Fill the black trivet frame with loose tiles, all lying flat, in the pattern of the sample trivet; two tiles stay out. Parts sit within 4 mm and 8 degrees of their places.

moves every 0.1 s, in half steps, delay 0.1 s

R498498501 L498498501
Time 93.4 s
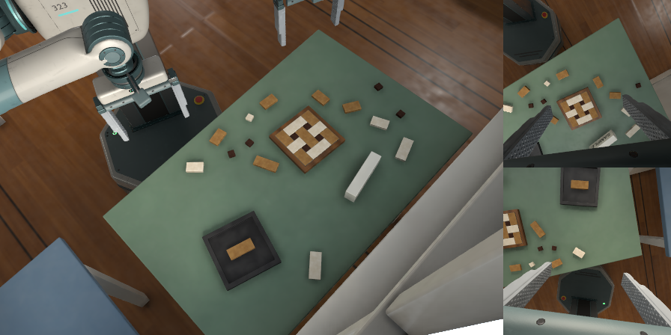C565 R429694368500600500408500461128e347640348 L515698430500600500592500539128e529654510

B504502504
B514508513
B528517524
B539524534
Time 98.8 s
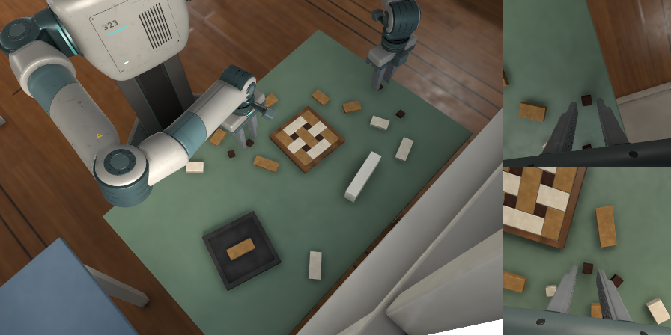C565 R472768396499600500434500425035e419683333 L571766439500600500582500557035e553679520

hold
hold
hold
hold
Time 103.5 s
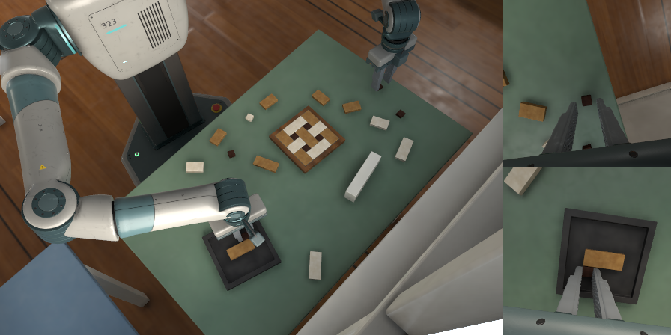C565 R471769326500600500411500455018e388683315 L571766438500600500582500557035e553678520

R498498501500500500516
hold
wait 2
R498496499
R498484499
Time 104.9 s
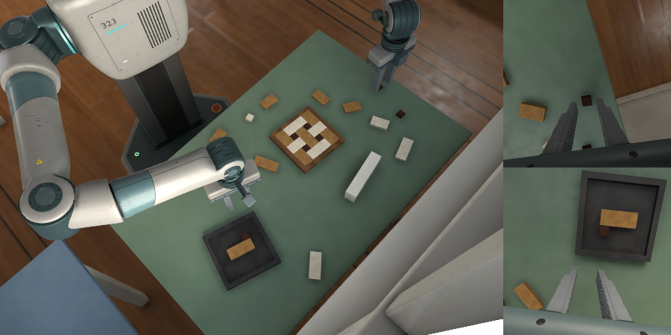C565 R467761348500600499409500459034e389679316 L571766439500600500582500557035e553678520

R471500646502510501500
R471500646502510501500
R471506644502508501500
R475512626502508501500
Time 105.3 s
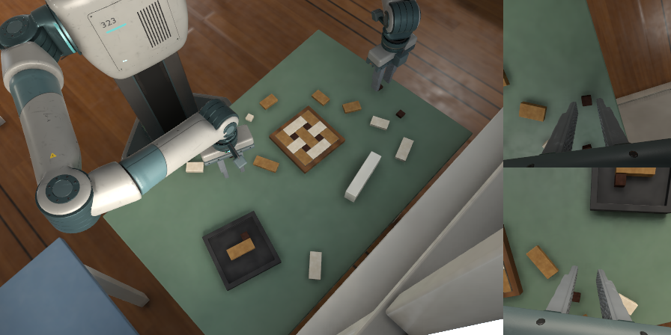C565 R463761371500600499407500464034e397678319 L571766439500600500582500557035e553678519

R479520604502506501500
R486524567
R492524535
R494518513
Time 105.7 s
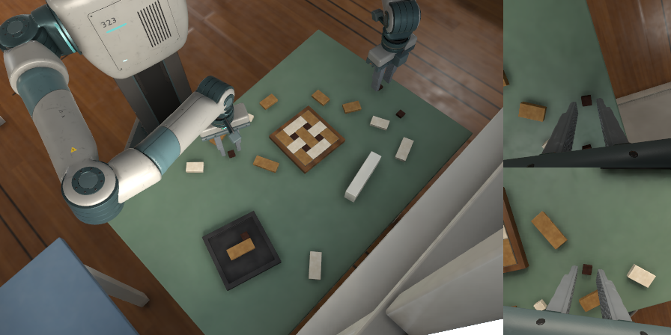C565 R460765388500600500405500467034e407682324 L571766439500600500582500557035e553678519

hold
hold
hold
hold
R498510499
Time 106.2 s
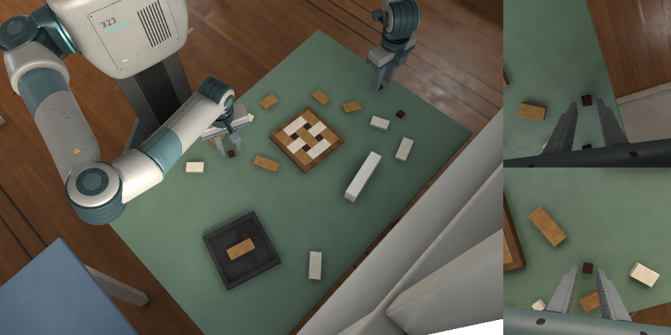C565 R460767388500600500405500467034e407683324 L571766438500600500582500557035e553678519

R498520499
R496524499
R498520499
R498512499
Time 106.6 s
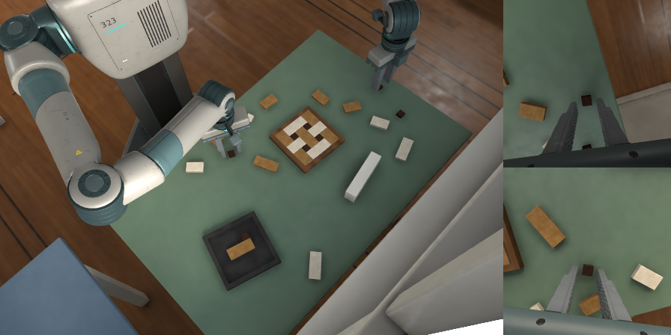C565 R460769388500600500405500467034e407685324 L571766438500600500582500557035e553678519

hold
hold
hold
R498498501500500500478
hold
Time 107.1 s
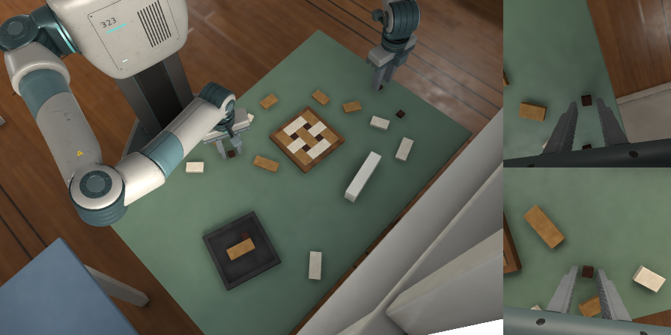C565 R460771388500600500405500467034e407686324 L571766438500600500582500557035e553678519

hold
hold
hold
R496484499
R497468497e499472498
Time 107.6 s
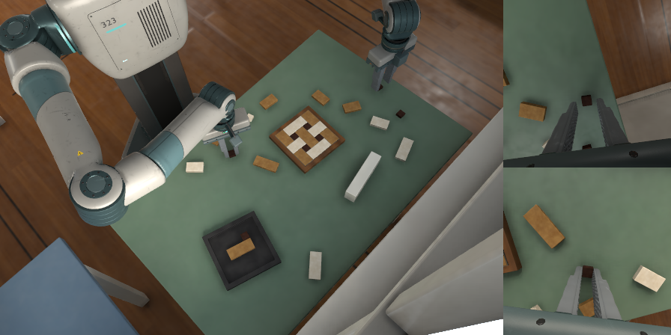C565 R460771388499600500405500467018e407686324 L571766438500600500582500557035e553678519

R497450476
R498442451500498500500
R498448416500494500500
R495462390500492500500
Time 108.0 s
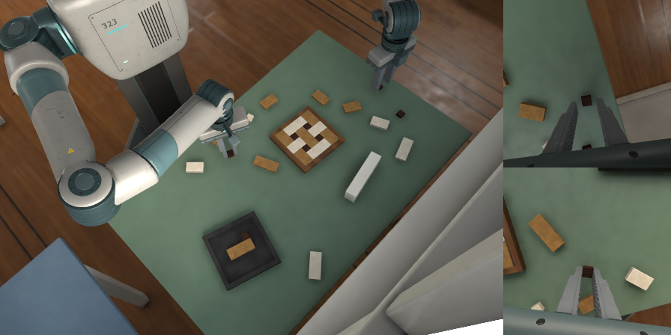C565 R460763383500600500406500467018e405680323 L571766439500600500582500557035e553678519

R494478373500492500500
R497488365498492499500
R497494365498492499500
R497498365498492499500
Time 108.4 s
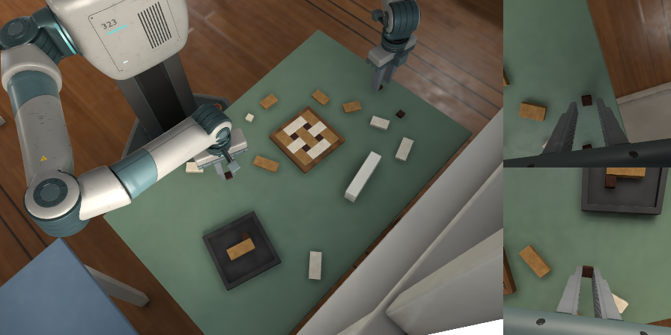C565 R460760363500600500407500462018e392677317 L571766438500600500582500557035e553678519

R495498363498492499500e441498480
R495500363498492499500e448496484
R495500363498492499500
R496504367498492499500
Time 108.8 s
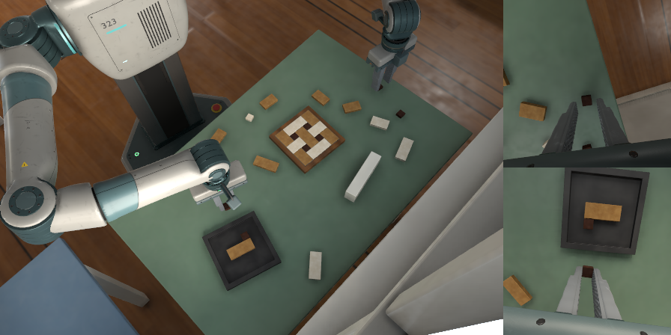C565 R459760341499600500409500458018e382677313 L571766438500600500582500557035e553678520

R496512382498492499500
R496520403
R496526438
R497526468
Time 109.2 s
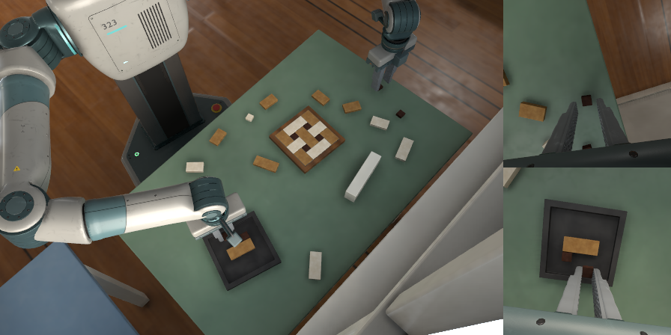C565 R459762323499600500411500455018e377678312 L571766438500600500582500557035e553679520

hold
hold
hold
hold
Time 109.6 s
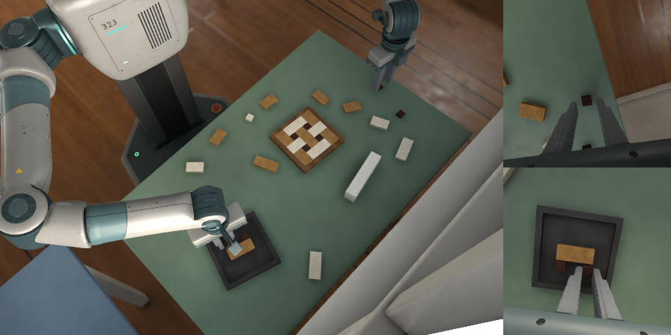C565 R459765320500600499411499454018e376680312 L571766439500600500582500557035e553679520

R498500501
R498502501 L498500499
R499504502 L498504501
R499506502 L498506501
R499506502 L498508501
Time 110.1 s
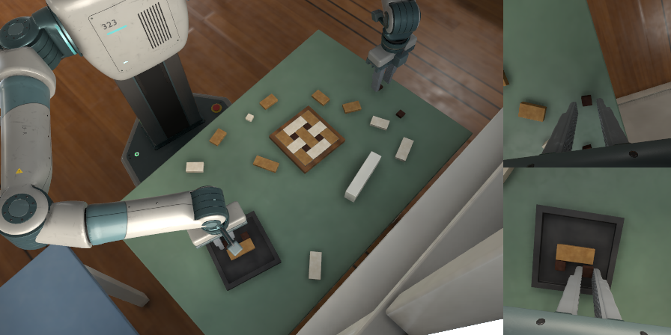C565 R459766320500600500411499454018e376681312 L571767438500600500582500557035e553679520

R498504499 L498508501
R499504498 L498508501
R498504499 L498508501
R498508499 L498508501
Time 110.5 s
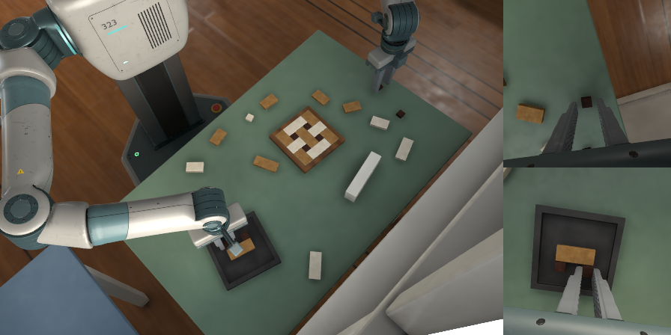C565 R459767320500600500411499455018e376681312 L571769439500600500582500557035e553679519

R498510501 L498510499
R498510501 L498508499
hold
hold
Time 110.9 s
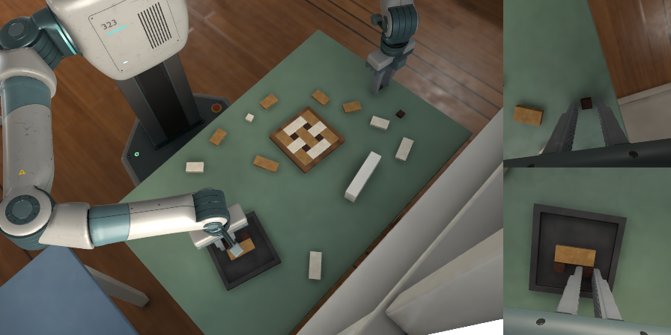C565 R459769320500600500411499455018e377682312 L572770439500600500582500557035e554679519

R498500499
L498498501
hold
hold
R498498501501500498533 L498498501500498500477
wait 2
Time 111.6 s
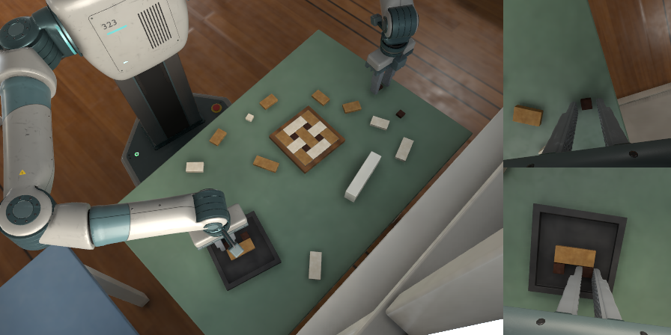C565 R459769320500600500411500454018e377683312 L572771439500600500582500557035e554679519

hold
hold
hold
R498492499 L498490499
R498478499 L496476499
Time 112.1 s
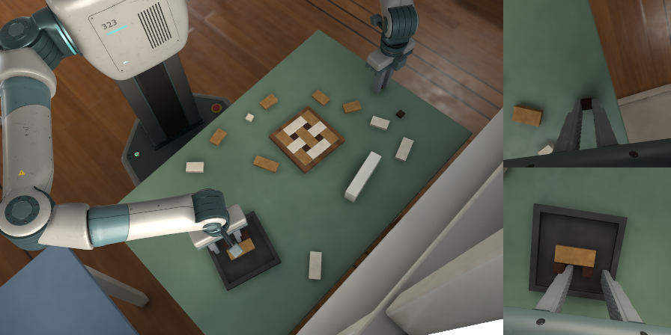C565 R459769320500600500411500454051e376683312 L571771439500600500581500558019e554679519

R481460501500496500500 L490454491
R453448503500492500500 L476432474500502500500e505478483
R417444504500486500500 L457428448
R386450505500480500500 L437438418500504500500
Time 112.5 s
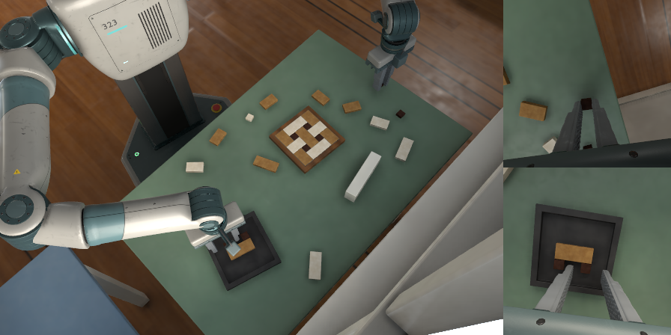C565 R457764320500600500412500453051e374680311 L571765437500600500582500558019e553678519

R367460506502478501500 L420460397
R358466506502476501500 L413478386500504500500
R356468507501476502500e363478503 L408490381500504500500e525466374
R353470508501474502500e361480511 L408496381e520470364
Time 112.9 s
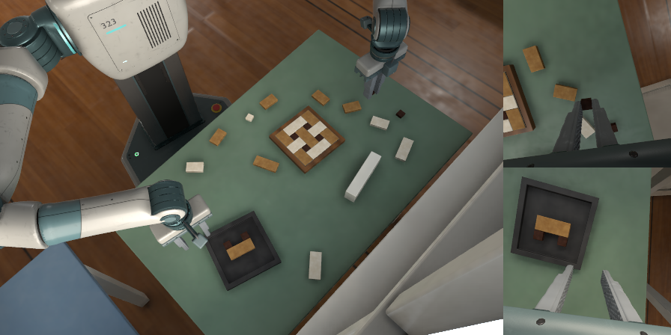C565 R438757321501600500418500443051e354676309 L560758423500600500583500556019e557673506

R351470510499474502500e359482518 L408496381499504502500e513472360
R351472510501476502500e355488525 L408496381499504502500e505476357
R353472508501476502500 L407498380e498480355
R358472507502476501500 L407498380498504499500e489484350
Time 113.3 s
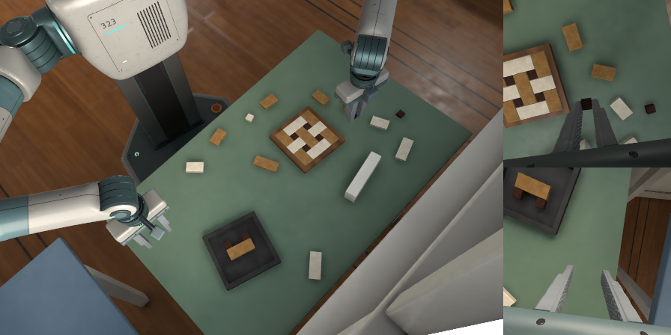C565 R415752322501600499426500432051e331672312 L545757403500600501584500555019e560668484

R372474508502478501500 L408498381498504499500e482488352
R394478506499482502500 L408498381498504499500e474488357
R427484505499488502500 L408498381498504501500
R460492502 L408498381498504501500
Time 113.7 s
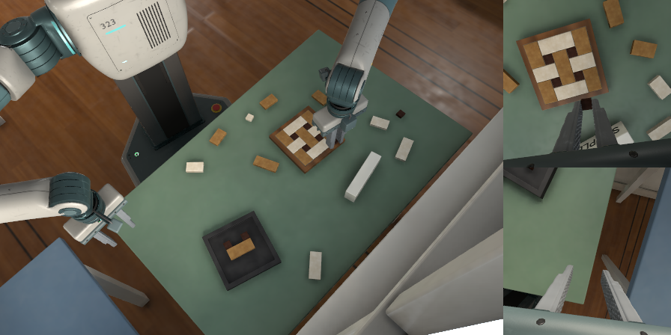C565 R394748323501600500435500424051e309672319 L531757384500600501585499553019e557666461

L410498381498504499500
L410498381498504499500e443502362
L410500381500504500500e436502366
L408498381
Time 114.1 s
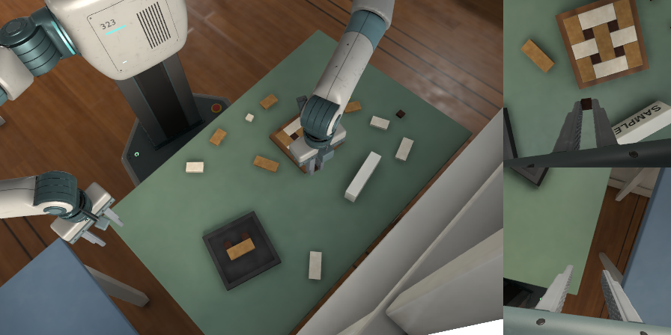C565 R389747323500600500437500422051e304672321 L516757364500600501586499551019e550665438

L410498381498504499500
L410498381498504499500
L410498381e411514386
L410498381498504501500e402514387
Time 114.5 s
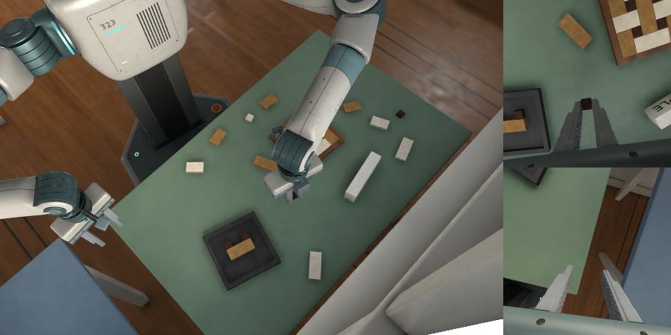C565 R389748323500600500437500422051e304672321 L502757345500600501587499549019e538667418

L410502383498504501500
L412506382498504499500
L420516392498504499500
L433530411
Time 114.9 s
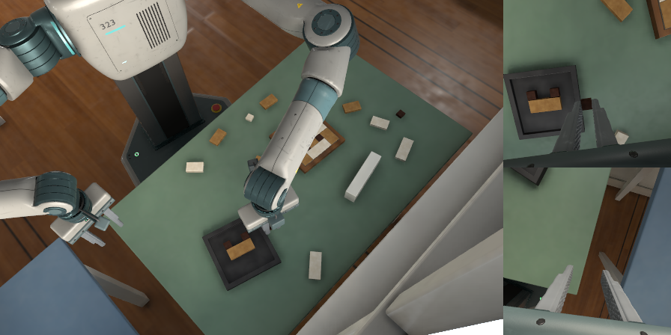C565 R389748323500600500437500422051e304672321 L487758325500600501588500547019e522669400

L454536438496502499500
L474536467
L491526487
hold
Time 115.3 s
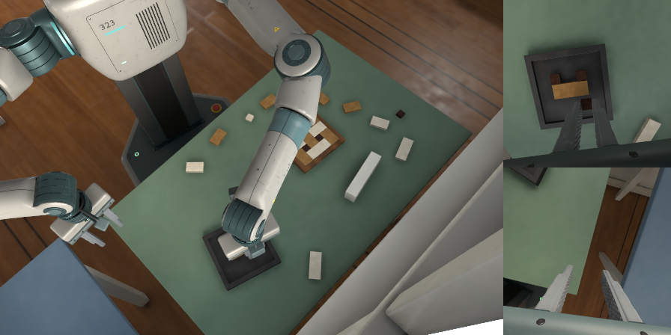C565 R389748323500600500437500422051e304672321 L478763313500600501589499546019e509676390

hold
hold
hold
hold
L501498504
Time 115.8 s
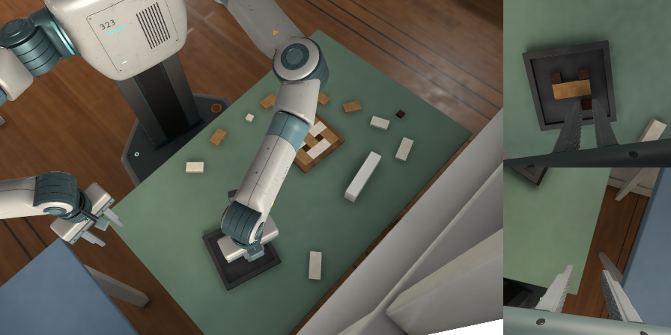C565 R389748323500600500437500422051e304672321 L477765312500600500589500546019e508677389

R503498505 L503498505
L505498506
hold
hold
hold
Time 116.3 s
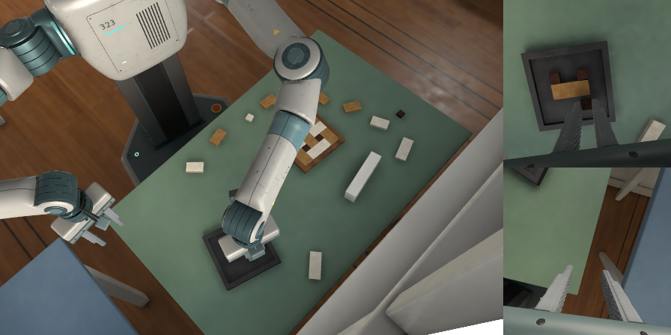C565 R389748323500600500437500422051e305672321 L478765312500600500589500546019e509677390

hold
L499500504
L498502506
L498504506
L498506506
hold
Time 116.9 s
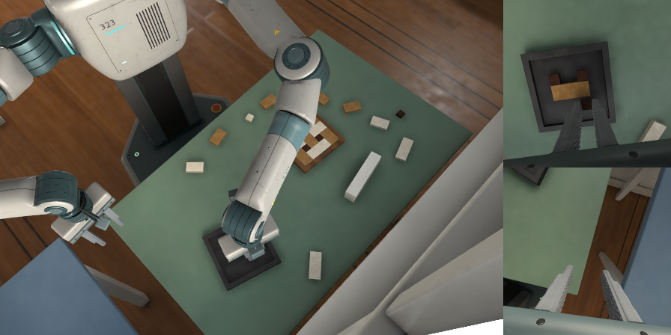C565 R389748323500600500437500422051e305672321 L478766313500600500589500546019e509678390

L498504506
L498504506
L499508504
L501510502
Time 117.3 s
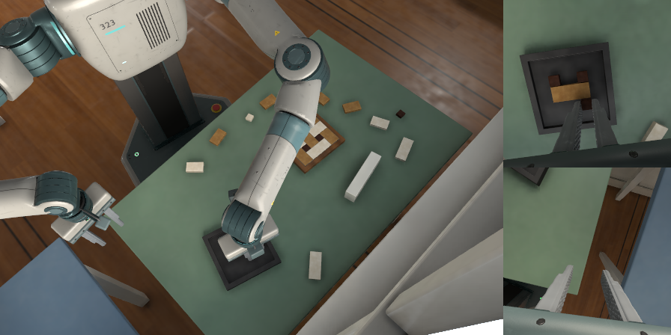C565 R389748323500600500437500422051e305672321 L477767313500600500589500546019e509678390

L501510502e493508496
Le492504493
hold
L499500502
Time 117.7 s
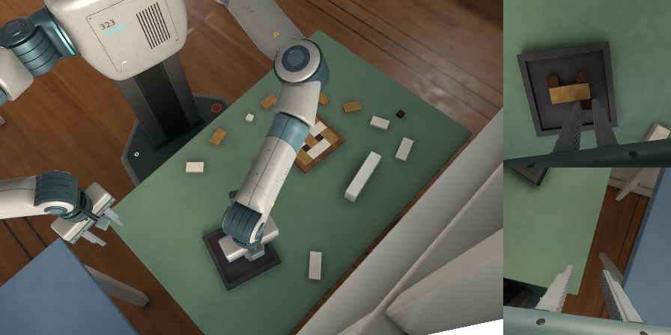C565 R389748323500600500437500422051e305672321 L478769313500600500589500546019e509679390

hold
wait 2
L501498504500500500527
hold
hold
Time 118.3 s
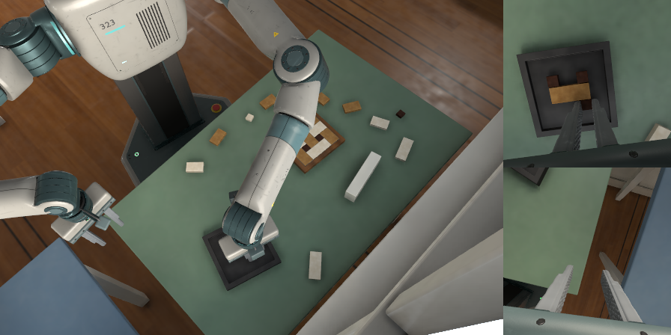C565 R389748323500600500437500422051e305672321 L477769313500600500589500546020e509679390

hold
L499496502
L499484502
L501470504
L518456522500496500500
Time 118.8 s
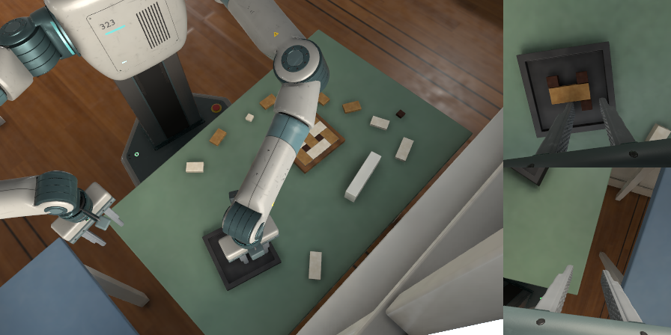C565 R389748323500600500437500422051e305672321 L477769313500600500589500546046e509678390

L541448546500492500500
R501496502 L566456572500486500500e578462559
L583470592499482502500e594464576
L592484603499480502500e598470586
